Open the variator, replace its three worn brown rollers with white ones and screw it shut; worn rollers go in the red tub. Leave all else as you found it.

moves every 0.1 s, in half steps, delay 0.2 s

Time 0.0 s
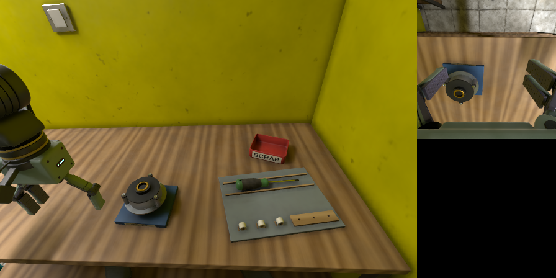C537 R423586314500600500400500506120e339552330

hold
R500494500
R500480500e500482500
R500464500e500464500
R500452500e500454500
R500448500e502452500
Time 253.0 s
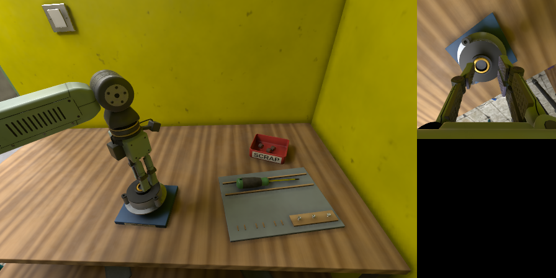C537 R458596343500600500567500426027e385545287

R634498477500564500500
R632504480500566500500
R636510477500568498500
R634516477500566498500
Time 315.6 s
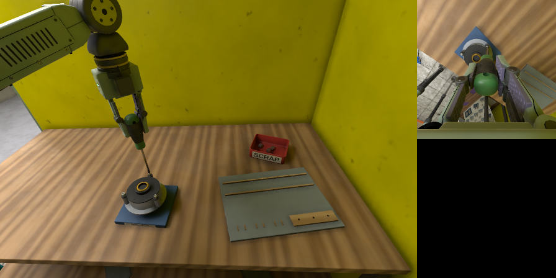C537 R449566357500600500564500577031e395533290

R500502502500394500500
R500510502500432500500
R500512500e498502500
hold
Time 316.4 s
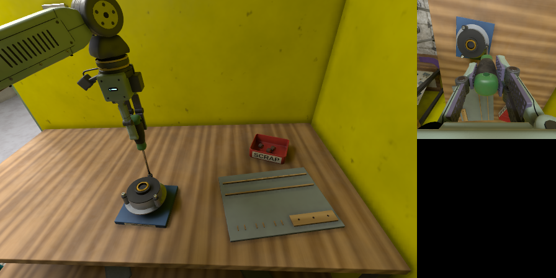C537 R449568357500600500520500598031e395533290

R498506500500618500500
R498506500500618500500
R496506503500616500500
R496506503500618498500e495516505
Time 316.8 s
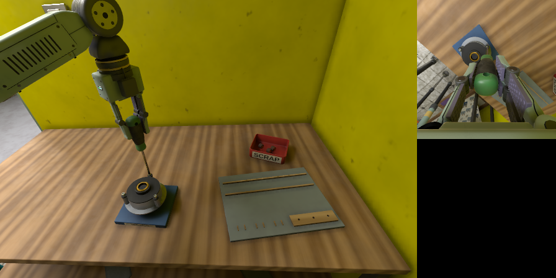C537 R449568357500600500587500549031e394539293

R498506502500618498500
R498506502500618500500e498504500
R501506504500622500500e500502500
R501506504500620500500e498502498
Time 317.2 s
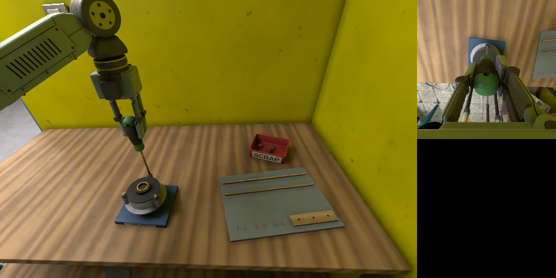C537 R448568357500600500597500477031e394542295

R501506504500618500500e498504500
R501506504500618498500e499508504
R501506504500620498500e498502500
R502506502500618500500
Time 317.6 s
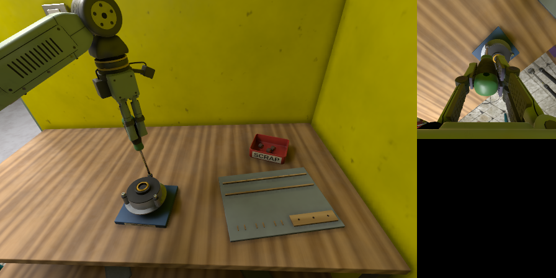C537 R448568358500600500545500411031e394542295

R502506502500618500500e500500500
R503506504500620500500e500502500
R502506502498618498500e500502500
R502506502498618500500e500502502
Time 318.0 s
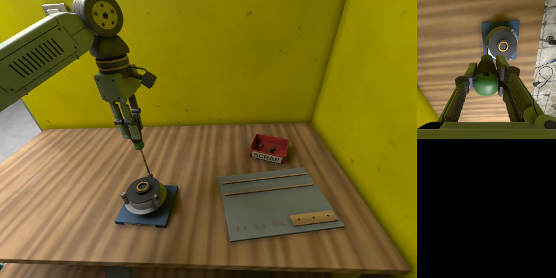C537 R449568358500600501450500413031e394542295

R504506499500616500500
R502506500500618500500e498504500
R502504500498612498500
R500498500498570498500e500502502
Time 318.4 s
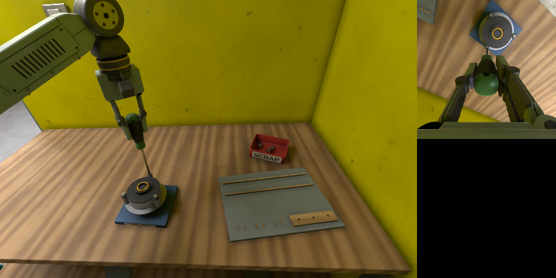C537 R449568358500600501404500470031e395542296

R502492500500520500500
R500492500500458500500
R498496500500410500500
R496498501500390500500
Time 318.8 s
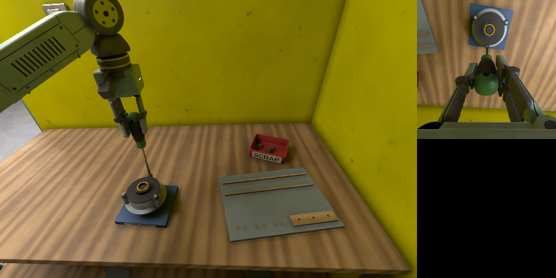C537 R449567358500600500403500477031e395541295

R498498500500384498500
R498498498500382500500e500480486
R498500498500386500500
R498500498500384500500
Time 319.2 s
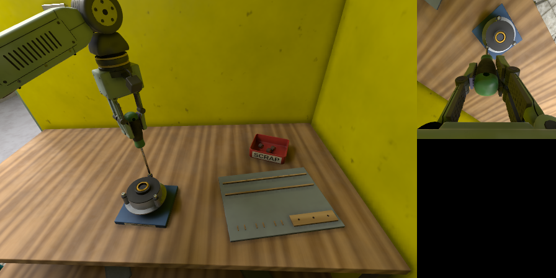C537 R449567358500600500454500411031e395536292

R498498498500384500500e501488490
R498498498500386500500e499496494
R500500500500384500500e498502498
R500500498500384500500e498504500
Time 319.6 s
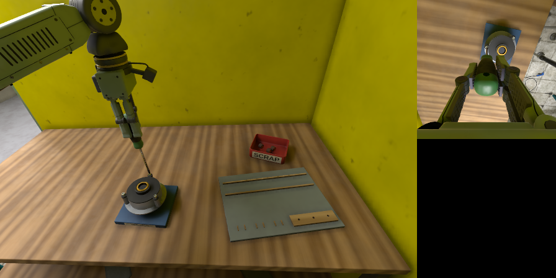C537 R448566358500600500528500404031e396532290

R500500498500384500500e498502500
R500500498500384500500e498498498
R502500498500384500500e500498498
R502500498500382500500e498506502
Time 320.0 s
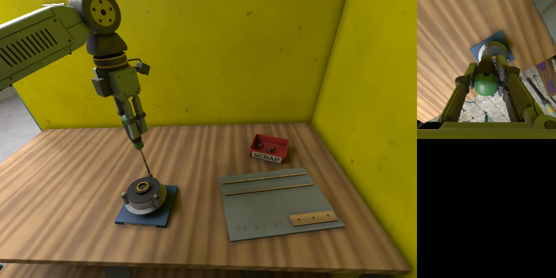C537 R448566358500600500595500468031e395533290

R502498498500382500500e500498498
R502498498500384500500e500498500
R502500500500386500500e502496498
R504500501500382500500e502498500
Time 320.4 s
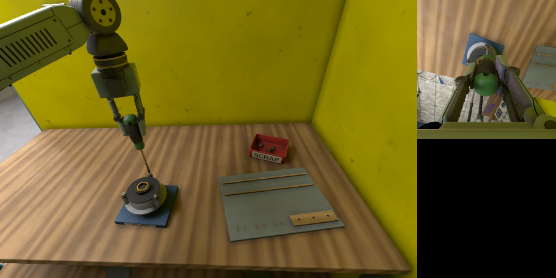C537 R449566357500600500585500552031e395533290

R502500500500384500500e501506504
R502500500500384500500e500500500
R502504502500394500500e501504504
R502508502500432500500
